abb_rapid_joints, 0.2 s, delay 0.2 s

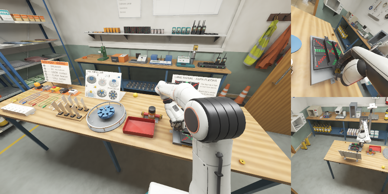R joints -20 22 94 -62 123 111, 506 63 76, -3 -5 -100, -65 -76 6, 16, tips 20 49 176, 34 85 178, 9 86 177, -14 60 80, -31 59 72. Torso joints 453. Base. Camera 27 177 655, 79 18 -59, 23 -97 0
MoveAbsJ [-19.9,22.3,94.0,-62.0,123.3,110.9], vmax, fine, tool0;
g_MoveTo 15.6;
Set_thumb [20.3,48.7,176.2];
Set_index [34.5,85.2,178.1];
Set_middle [9.2,86.0,177.2];
Set_ring [-14.4,59.5,80.4];
Set_little [-30.8,58.9,72.5];
Set_torso [453.5];
Set_base [0.0,0.0,0.0];

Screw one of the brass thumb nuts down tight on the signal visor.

MoveAbsJ [-7.2,29.0,84.3,-44.2,135.6,138.7], vmax, fine, tool0;
g_MoveTo 0.2;
Set_thumb [22.8,63.6,172.0];
Set_index [32.6,78.1,175.6];
Set_middle [8.6,79.3,174.5];
Set_ring [-14.5,60.3,80.1];
Set_little [-30.8,59.8,71.8];
Set_base [0.0,0.1,0.0];
